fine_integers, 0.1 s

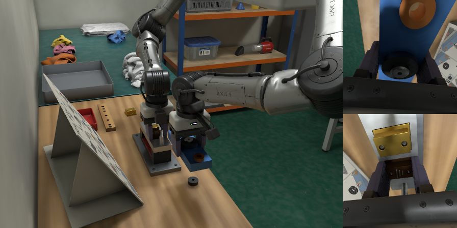R 372 -12 94, 0 0 -100, -99 12 0, 38. L 364 177 148, 0 0 -100, 99 -13 0, 58. Base. Camera 746 820 633, -40 -79 -46, -89 45 2
37192,-1234,9433,20824,-23505,46,3778,36429,17690,14838,-23558,-20767,19,5798,0,0,0

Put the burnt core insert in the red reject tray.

37292,-1235,10333,20839,-23504,50,2793,36476,17704,15087,-23560,-20768,12,4493,2,-3,0
